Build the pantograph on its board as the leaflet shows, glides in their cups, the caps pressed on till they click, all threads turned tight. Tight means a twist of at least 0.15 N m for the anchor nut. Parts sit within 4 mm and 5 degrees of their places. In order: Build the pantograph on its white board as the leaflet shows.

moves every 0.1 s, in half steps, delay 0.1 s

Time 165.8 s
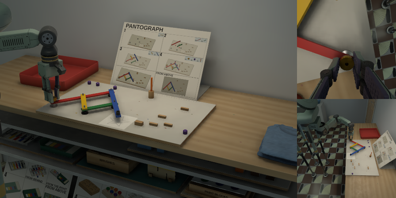C523 R408676670500600500418500443026e320625650

R501498498498614499500e500522503
R501498498500612500500
R501498498500610500500e498490499
R501498498500614500500e497484498
R501498498500614500500
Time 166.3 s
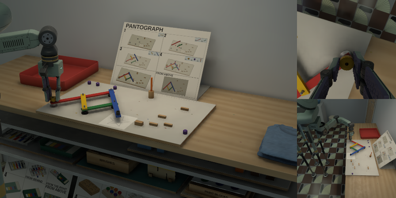C523 R408676670500600500408500540026e320626650

R500498500500610500500
R500498500500604500500
R500498500500568500500
hold
hold
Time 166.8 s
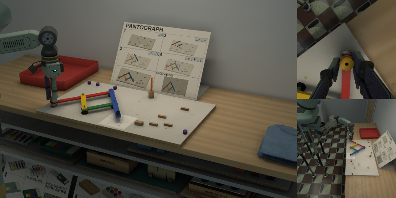C523 R408676670500600500456500590026e321629651

hold
hold
hold
R500496500
hold
hold
R500496500500500500511
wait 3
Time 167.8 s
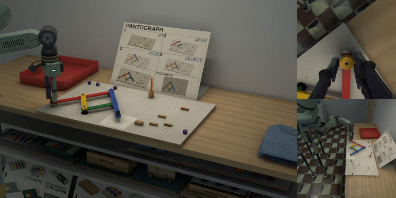C523 R408675670500600500455500589037e321628651

R500500500498474499500
R500500500500428500500
R499500502500394500500
R500500500500380500500
R498500499500378500500
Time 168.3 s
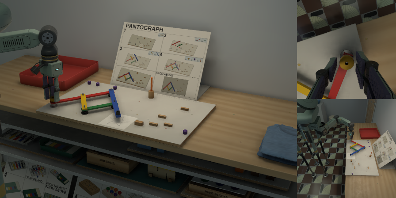C523 R408676670500600500415500553037e320625650

R500500500500382500500
R500500500500382500500
R500500500500378500500
R500500500500380500500
R500498500500380500500
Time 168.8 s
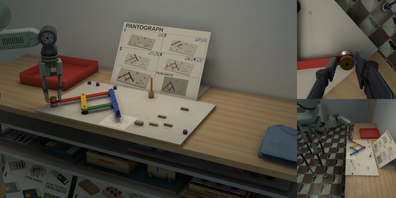C523 R408676670500600500413500450037e320619649

R500498500500378500500
R500500500500380500500
R500500500500378500500
R500500500500380500500
R499500502500378500500e497478493
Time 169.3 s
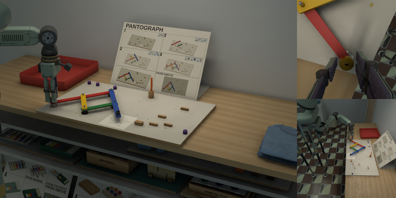C523 R408676670500600500505500400037e321611648

R500500500500380500500
R500500500500382500500
R500500500500378500500
R500500500500380500500
R500498500500378500500e500494497
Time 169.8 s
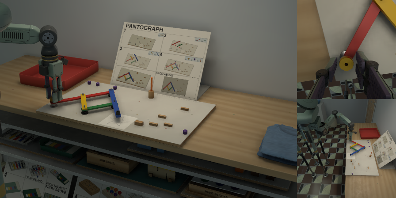C523 R408676670500600500591500459037e322604646

R500498500500380500500e497504500
R500500500500380500500e500500500
R500500500500378500500e499506502
R501500498500380500500
R500500500500380500500
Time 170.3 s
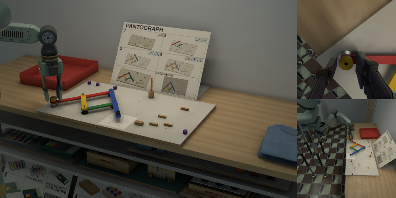C523 R408675670500600500578500562037e321604645

R500500500500382500500
R500500500500406500481e506476492
R500500500500452500500
R500500500
hold
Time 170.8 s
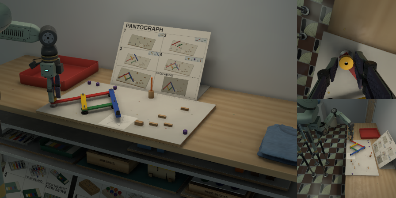C523 R408676669500600500515500599027e323599644

hold
hold
hold
hold
hold
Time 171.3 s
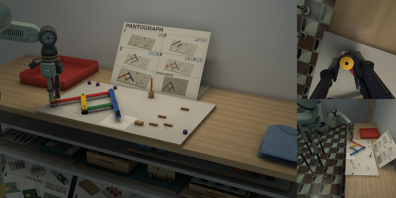C523 R408676669500600500515500599026e323599644

hold
R499500502500544500500
R499500502500590500500
R499500502500612500500
R500500503500614500500
R500500503500616500500
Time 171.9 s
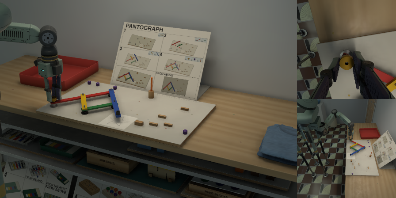C523 R408676669500600500575500566026e321604646

R500500503501614498500
R500500503501614498500
R500500503500612500500e496536509
R502498501501614498500
R502498501501614498500
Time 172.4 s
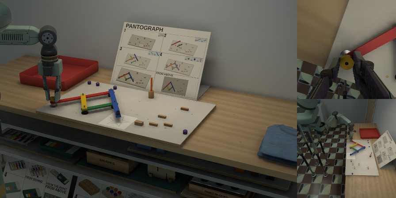C523 R407676669500600500596500471026e320613648

R503498502501614498500
R503498502501612498500
R502498501501614498500
R502498501500616497500
R503498500498614499500
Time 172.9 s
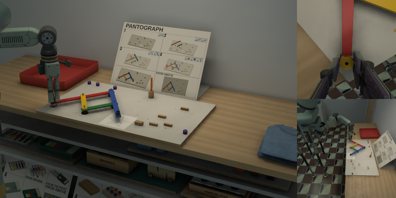C523 R407676670500600500525500403026e320619649

R503498500500612500500
R503498500501614498500
R503498500500614497500e504530505
R503498500498616499500
R501498498500612500500
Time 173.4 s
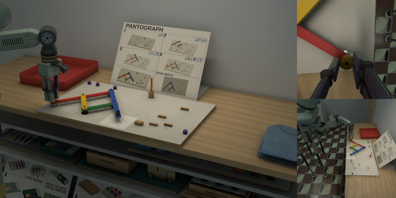C523 R408676670500600500431500428026e320625650

R501498498500612500500
R501498498500614500500
R501498498498614499500
R501498498498612499500e495482497
R501498498500614500500
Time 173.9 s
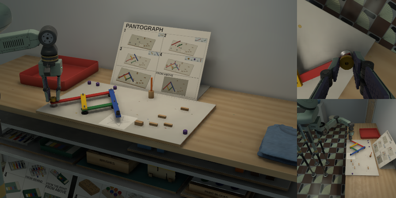C523 R408676670500600500402500520026e321627650

R500498500501614498500
R500498500500614500500
R500498500500606500500
R500498500500566500500
hold
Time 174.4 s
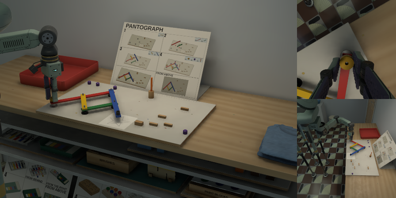C523 R408676670500600500454500589026e321628651

hold
hold
R500498500500500500511
hold
hold
hold
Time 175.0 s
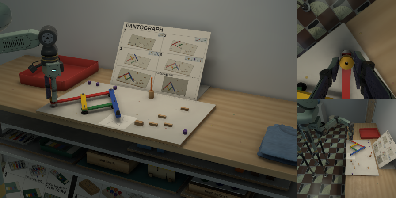C523 R408675670500600500455500590034e321628651

hold
hold
R500500500500474500500
R500500500500428500500
R500500500500394500500
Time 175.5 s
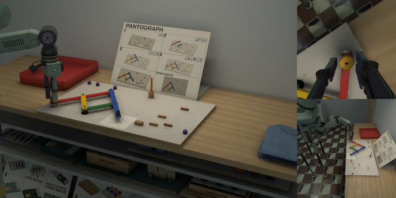C523 R408676670500600500437500577037e321627651

R500500500500380500500
R500500500500378500500
R500500500500378500500
R500500500500378500500
R500500500500380500500
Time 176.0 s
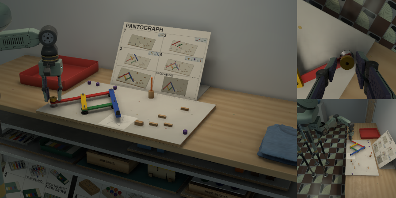C523 R408676670500600500402500480037e320622650

R500500500500380500500
R498500499500378500500
R499500502500378500500e496482495
R499500502500380500500
R500500500500378500500
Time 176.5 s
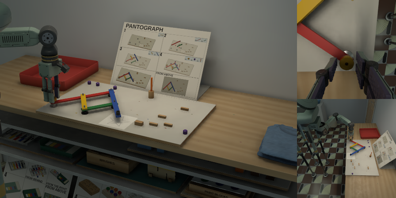C523 R408676670500600500472500404037e320616649

R500500500500378500500
R500500500500378500500
R500500500500380500500
R500500500500380500500
R500500500500382500500
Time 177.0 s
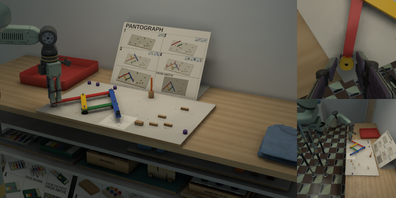C523 R408676670500600500572500431037e321608647

R500500500500378500500
R500498500500380500500e500494497
R500500500500378500500e497506500
R500500500500378500500
R500500500500378500500e497506500
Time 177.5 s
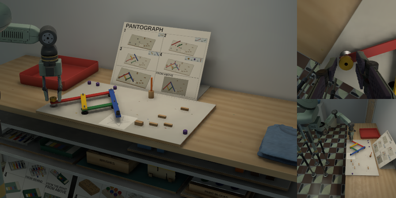C523 R408676670500600500595500532037e321604645

R501500498500378500500
R500502500500378500500e502488497
R500500500500380500500
R500500500498406499481
R500500500500452500500
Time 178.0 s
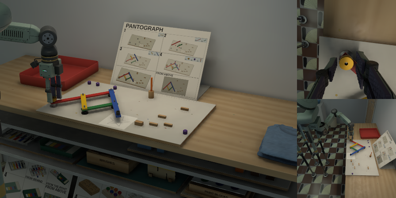C523 R408676670500600500521500598036e322600644

hold
hold
hold
hold
hold
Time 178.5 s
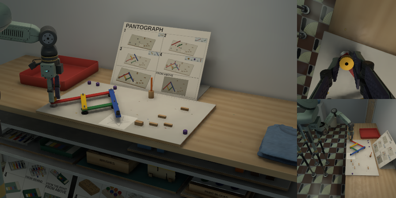C523 R408676669500600500515500599026e322599644

hold
hold
hold
R502500501500546500500
R502500501500590500500
R502500501500610500500
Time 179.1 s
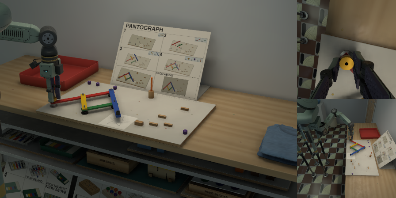C523 R408676669500600500544500590026e322602645

R502498501500612500500
R502498501500614500500e495538511
R502498501500614500500
R502498501500614500500
R502498501500616500500
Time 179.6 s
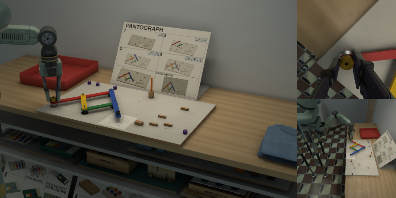C523 R408676669500600500599500510026e320610647

R502498501500612500500
R502498501500612500500
R502498501500614500500
R502498501500612500500e500532507
R502498501500612500500
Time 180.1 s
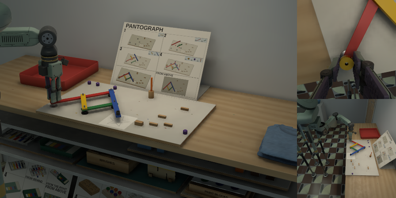C523 R408676670500600500561500421026e320617649

R502498501498612499500
R502498501498614499500
R503498500500616497500
R503498500500614497500
R503498500500612500500
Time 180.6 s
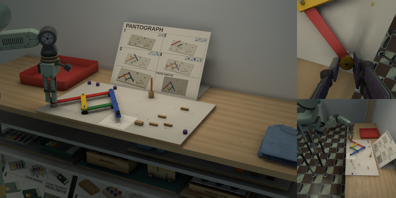C523 R408676670500600500465500406026e320623650

R501498498500612500500
R500498500500614500500
R500498500498614499500
R501498498498612499500
R501498498501612498500
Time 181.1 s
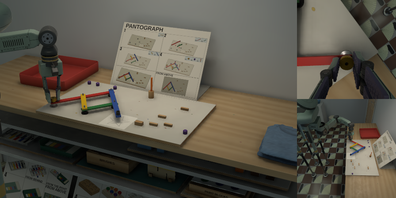C523 R408676670500600500402500481026e320627650

R501498498501612498500e497494498
R500498500501614498500e500484497
R500498500500612500500
R500498500500610500500
R500498500500606500500
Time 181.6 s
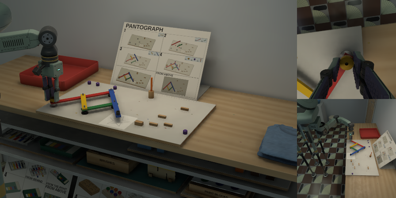C523 R408676670500600500432500573026e320627650

R500498500500566500500
R500498500498528499500
hold
hold
R500498500500500500511
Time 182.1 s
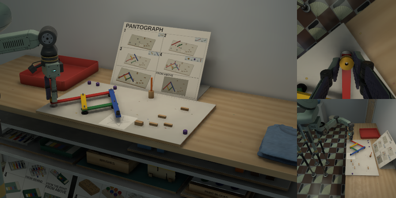C523 R408676670500600500456500590026e320628650

hold
hold
hold
R500500500500490500500
R500500500500450500500
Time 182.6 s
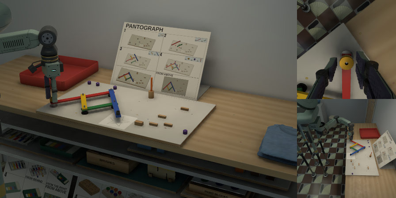C523 R408676670500600500454500589037e321628651

R500500500500408500500
R500500500500384500500
R500500500500380500500
R500500500498378499500
R500500500498378499500
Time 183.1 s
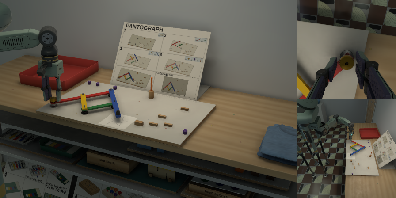C523 R408676670500600500401500512037e320624650

R500500500500380500500
R500500500500380500500
R500500500500380500500e500486497
R500500500500380500500
R500500500500380500500
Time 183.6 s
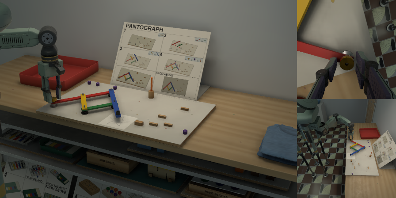C523 R408676670500600500444500417037e320619649

R499500502500380500500
R500500500500378500500
R500500500500380500500
R500500500498380499500
R500500500498380499500
